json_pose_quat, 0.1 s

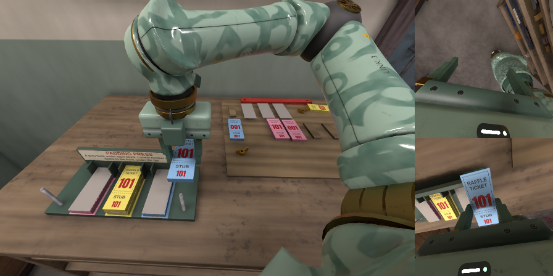R 407 -144 134, 0 -1 -100, -63 -77 1, 49. L 320 403 58, 0 0 -100, 0 -100 0, 110. Base. Head -37 41. Camera 199 -50 385, 60 -45 -66, -60 -80 0
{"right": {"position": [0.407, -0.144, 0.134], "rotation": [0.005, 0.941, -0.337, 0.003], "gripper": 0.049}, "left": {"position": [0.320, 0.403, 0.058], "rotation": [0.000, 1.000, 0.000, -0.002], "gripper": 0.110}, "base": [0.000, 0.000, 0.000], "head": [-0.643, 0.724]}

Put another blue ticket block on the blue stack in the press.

{"right": {"position": [0.409, -0.094, 0.130], "rotation": [0.000, 0.941, -0.337, 0.003], "gripper": 0.043}, "left": {"rotation": [0.001, 1.000, 0.000, -0.002]}}
